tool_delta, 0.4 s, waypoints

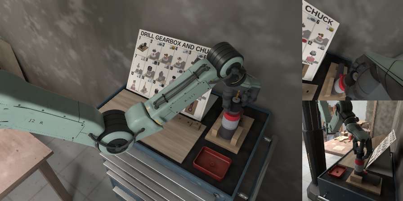R 260 530 550, 1 100 -1, 84 0 55, 47, tips 20 23 148, 31 90 150, 8 89 150, -13 49 79. Base. Camera 711, -3 67 74, 100 5 0

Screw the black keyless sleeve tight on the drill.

R499501500500502429501t500499500i500500500m500499500r500500499 B500500500
